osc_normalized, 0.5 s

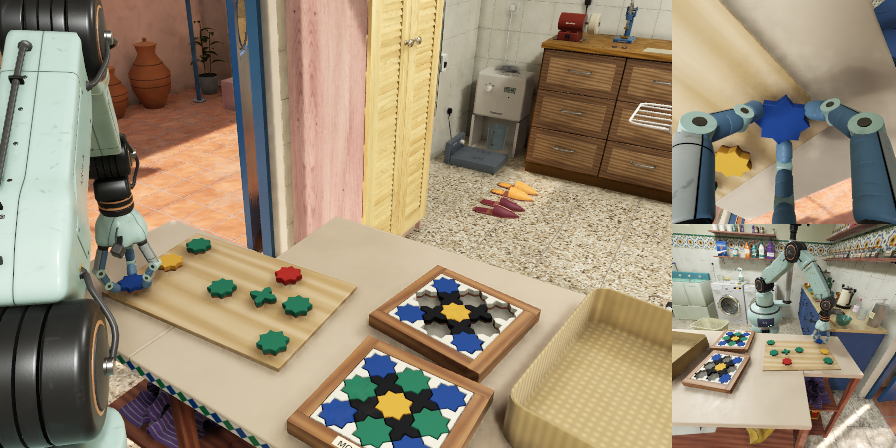R 412 348 38, -1 0 -100, -19 98 0, 45, tips 0 -30 147, 26 16 147, -26 16 147. Base. Camera -229 -378 641, 80 37 -48, 42 -91 0

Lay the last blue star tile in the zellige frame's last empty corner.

[0.162, -0.495, 0.192, -0.011, -0.009, -0.015, 0.58, 0.000, 0.000, 0.000, 0.000, 0.000, 0.000, 0.000, 0.000, 0.000, 0.000, 0.000, 0.000]
